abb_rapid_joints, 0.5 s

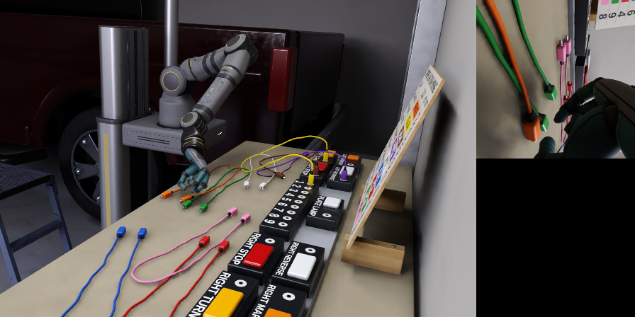R joints 0 60 -57 122 -11 -38 5, 316 -421 27, -21 -68 -70, 93 -37 8, 11, tips 15 23 90, 14 56 91, 6 37 62. Torso joints 565. Base. Camera 775 -1322 432, -32 90 -29, 93 36 6
MoveAbsJ [-0.5,60.2,-57.1,122.5,-11.2,-37.5,5.3], vmax, fine, tool0;
g_MoveTo 11.0;
Set_thumb [14.8,22.7,90.1];
Set_index [14.4,56.0,91.2];
Set_middle [5.6,36.6,62.4];
Set_torso [565.4];
Set_base [0.0,0.0,0.0];

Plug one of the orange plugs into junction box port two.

MoveAbsJ [2.2,64.2,-55.1,121.2,-11.9,-42.3,6.7], vmax, fine, tool0;
Set_index [14.8,55.5,91.1];
Set_middle [5.6,36.6,62.6];
Set_torso [566.3];
Set_base [-0.1,0.2,0.0];
